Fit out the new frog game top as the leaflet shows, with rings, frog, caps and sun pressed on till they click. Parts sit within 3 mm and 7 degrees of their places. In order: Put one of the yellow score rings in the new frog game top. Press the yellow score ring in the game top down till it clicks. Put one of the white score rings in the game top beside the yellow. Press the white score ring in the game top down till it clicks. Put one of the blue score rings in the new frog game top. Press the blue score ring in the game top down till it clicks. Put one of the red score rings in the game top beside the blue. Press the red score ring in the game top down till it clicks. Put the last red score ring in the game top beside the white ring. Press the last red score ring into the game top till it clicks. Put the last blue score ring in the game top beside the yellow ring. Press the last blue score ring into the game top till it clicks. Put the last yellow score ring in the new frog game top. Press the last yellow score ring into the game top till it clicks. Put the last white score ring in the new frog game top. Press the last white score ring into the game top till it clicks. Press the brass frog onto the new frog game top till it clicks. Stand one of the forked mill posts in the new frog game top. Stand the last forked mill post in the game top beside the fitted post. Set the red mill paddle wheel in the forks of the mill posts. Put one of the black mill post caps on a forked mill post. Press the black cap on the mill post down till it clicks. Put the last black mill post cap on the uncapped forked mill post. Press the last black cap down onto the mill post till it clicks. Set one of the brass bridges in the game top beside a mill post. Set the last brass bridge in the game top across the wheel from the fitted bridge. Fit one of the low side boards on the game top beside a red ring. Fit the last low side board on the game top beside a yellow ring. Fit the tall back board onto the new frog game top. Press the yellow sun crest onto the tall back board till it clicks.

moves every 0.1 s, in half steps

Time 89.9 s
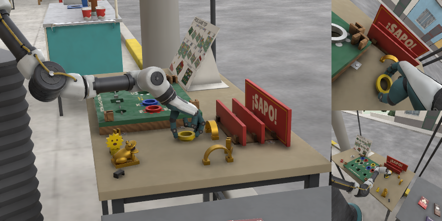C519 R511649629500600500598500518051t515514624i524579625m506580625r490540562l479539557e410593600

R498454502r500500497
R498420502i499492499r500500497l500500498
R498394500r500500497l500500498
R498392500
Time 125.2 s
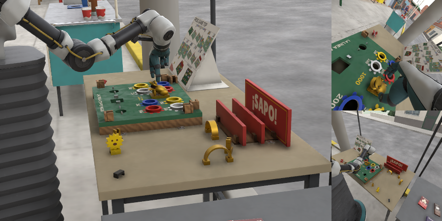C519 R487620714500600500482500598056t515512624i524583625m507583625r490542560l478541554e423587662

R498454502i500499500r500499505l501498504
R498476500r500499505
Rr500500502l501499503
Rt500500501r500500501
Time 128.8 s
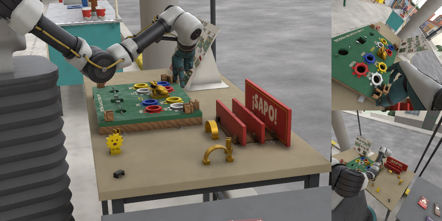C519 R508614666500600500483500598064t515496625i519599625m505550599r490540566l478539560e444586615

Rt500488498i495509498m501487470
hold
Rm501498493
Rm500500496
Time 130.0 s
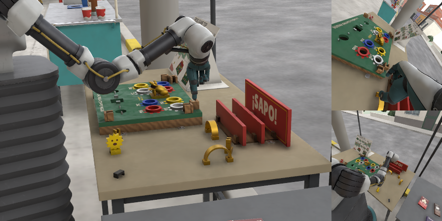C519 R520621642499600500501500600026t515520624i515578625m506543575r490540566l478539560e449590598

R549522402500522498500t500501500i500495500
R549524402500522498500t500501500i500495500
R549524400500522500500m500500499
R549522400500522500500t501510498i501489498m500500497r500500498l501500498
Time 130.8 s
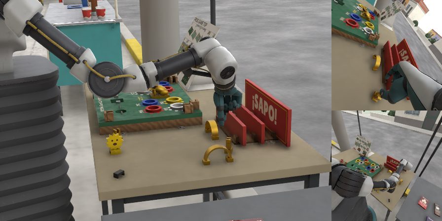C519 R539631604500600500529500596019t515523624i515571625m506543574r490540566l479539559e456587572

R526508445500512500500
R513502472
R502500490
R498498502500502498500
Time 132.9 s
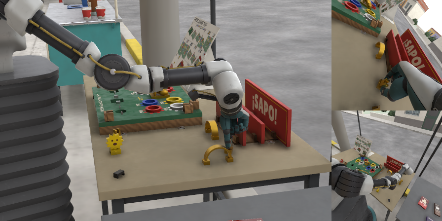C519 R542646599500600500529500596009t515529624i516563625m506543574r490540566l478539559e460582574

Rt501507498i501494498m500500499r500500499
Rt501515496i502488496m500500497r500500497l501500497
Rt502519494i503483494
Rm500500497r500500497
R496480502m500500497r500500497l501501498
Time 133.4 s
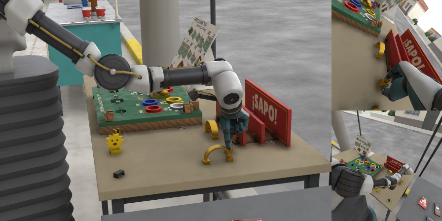C519 R542646599500600500529500596006t515531624i516561625m506544571r490540563l479539557e460582574

R496458502m500500497l501501498
R492432504500504500500m500500497r500500497l500500498
R482412511500512500500m500500497l500500498
R469412519500520500500m500500497r499500497l500500498
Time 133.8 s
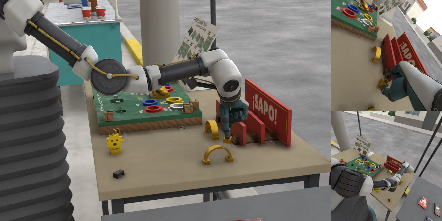C519 R541636600500600500532500595006t515531624i516561625m506544568r491540560l479540554e457586570

R455430525500530500500
R447456532500536500500m500500497r500501498l500501498
R445478536500540500500
R445490538500540500500
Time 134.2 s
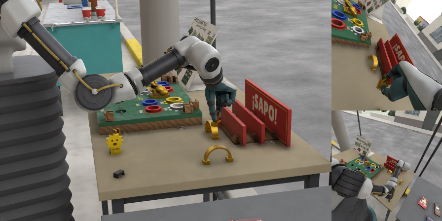C519 R532626605500600499553501585006t515532624i516561625m506544564r490541557l479541552e446595567

R445496536500540500500m500501498r499501499l500501499
R447496536500540500500
R445496534500542500500
R445496534500540500500r500502499
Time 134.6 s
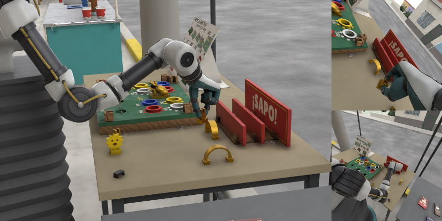C519 R522626612500600500574500567006t515532624i516561625m506545562r490542557l478542551e434604573

R447496532500538500500
R453496530500534500500
R463496523500526500500
R476494515500518500500
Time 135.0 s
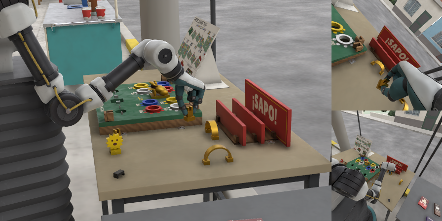C519 R513626618500600500588500548006t515532624i516561625m506545562r490543556l478542551e423608584

R488498506
hold
hold
R498496502
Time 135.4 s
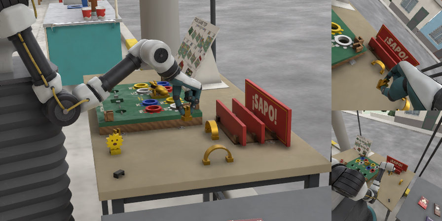C519 R512626618500600500589500545006t515532624i516561625m506545562r490543556l478542551e421609586

hold
hold
hold
hold
B500503499
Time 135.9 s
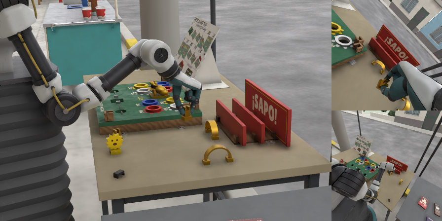C519 R512626618500600500589500545006t515532624i516561625m506545562r490543556l478542551e421609586

B499508498
B498515496
B497522494
B496529492
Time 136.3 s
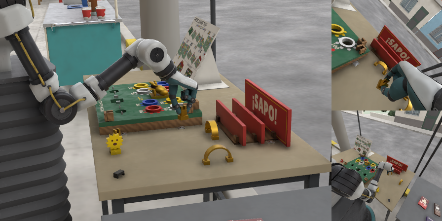C519 R508626622500600500590500544006t515532624i516561625m506545562r490543556l478542551e418609591

B496534490
B495540488
B495545487
B494549486
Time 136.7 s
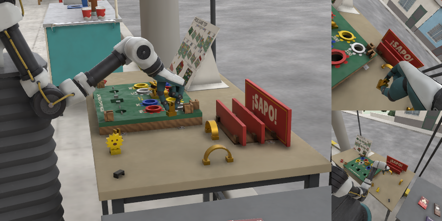C519 R499626632500600500591500540006t515532624i516561625m506545562r490543556l478542551e408609603

B494554485
B493557484
B493560482
B493563481
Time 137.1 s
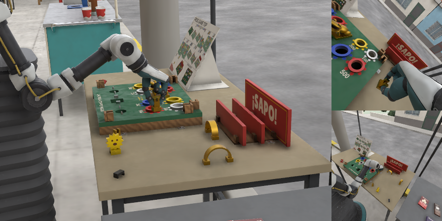C519 R486626647500600500593500536006t515532624i516561625m506545562r490543556l478542551e395609621

B493565481
B493564482
B493565482
B493565481
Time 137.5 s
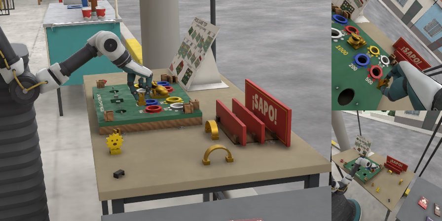C519 R473626664500600500595500531006t515532624i516561625m506545562r490543556l478542551e380609643

B493564482
B493562482
B493558483
B493555484
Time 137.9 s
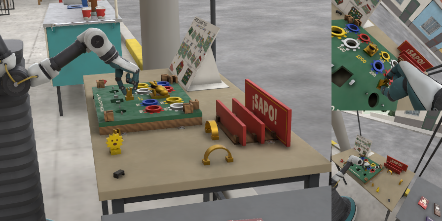C519 R462626681500600500597500526006t515532624i516561625m506545562r490543556l478542551e368609665

B494552485
B494547487
B495542488
B495538489
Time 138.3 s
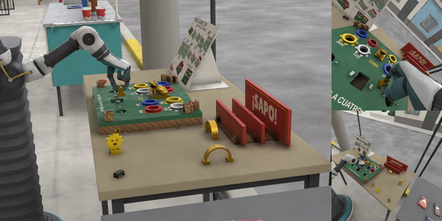C519 R453626693500600500598500522006t515532624i516561625m506545562r490543556l478542551e359609682

B497531491
B497525493
B498518495
B498511497
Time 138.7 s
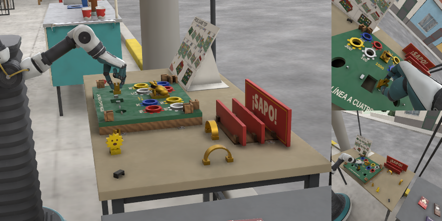C519 R450626700500600500598500520006t515532624i516561625m506545562r490543556l478542551e354609692

B499505498
Rt503516495
hold
hold
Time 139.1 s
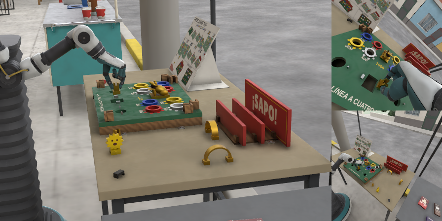C519 R449626700500600500598500520006t516531624i516561625m506545562r490543556l478542551e353609693

hold
hold
R501502491500502500500
R506510477
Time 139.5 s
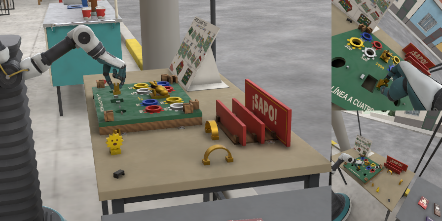C519 R450626699500600500598500519006t516531624i516561625m506545562r490543556l478542551e353609692

R506518477500502500500
R501520491
R498514501
R497506503
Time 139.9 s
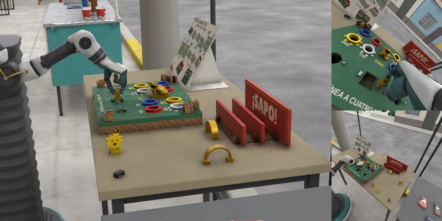C519 R450630697500600500598500519006t516531624i516561625m506545562r490543556l478542551e353609689

hold
hold
hold
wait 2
R498502501502500499500
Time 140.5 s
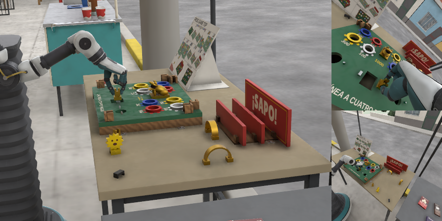C519 R450631697500600500598500519006t516531624i516561625m506545562r490543556l478542551e352609689

R499508498503500497500
R499514498
R498516501502498499500
R499512502t500516495
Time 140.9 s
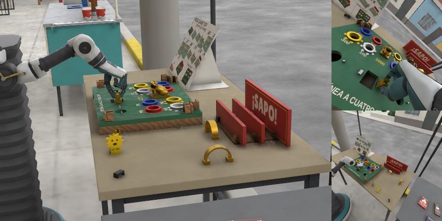C519 R450634696501600502598499519006t516531624i516561625m506545562r490543556l478542551e351609688

R498506501500500500500
hold
hold
R499498502t501512497i501488496
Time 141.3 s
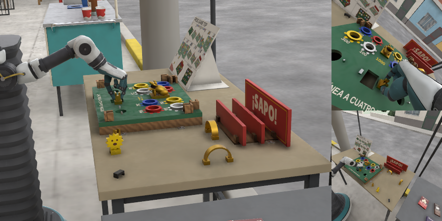C519 R450635696501600502598499519006t515531624i516561625m506545562r490543556l478542551e351609687

R499496502t500504499i500496499
R499474502t500499500i500501500
R498450499t500497500i500503500
R500436485500496500500t500495500i500505500
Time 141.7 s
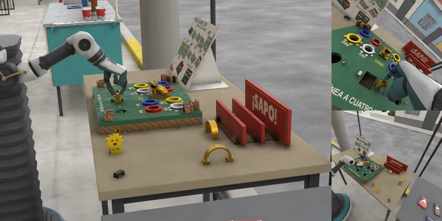C519 R450629696501600502598499519010t515529624i515564625m506545562r490543556l478542551e352609687

R500442466500492500500t500492500i500508500m500499505r500498503l500499504
R504460432498484501500t500494500m500499506l500499503
R506478402498478501500m500500506r500498506l501498506
R506494383498476501500m500500506l500500503
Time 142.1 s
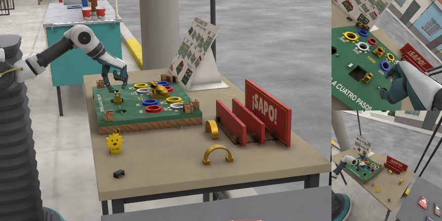C519 R451623681500600501595499530020t515522624i515571625m506544569r490541561l478540556e355605670

R505504379500474500500m500500506l500500503
R506508383500474500500r500500502l500500502
R507510385500474500500r500500502
R509510384500476500500r500500502
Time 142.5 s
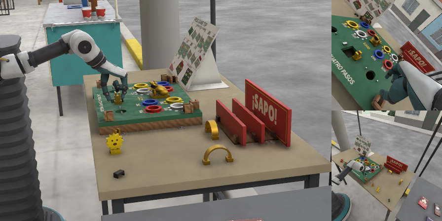C519 R453625658500600501588500547020t515522624i516571625m506544574r490541564l478540558e354592642

R508510383500474500500r500500502l501500501
R507510385499474498500
R506510389499476498500
R505510408499480498500l500499501
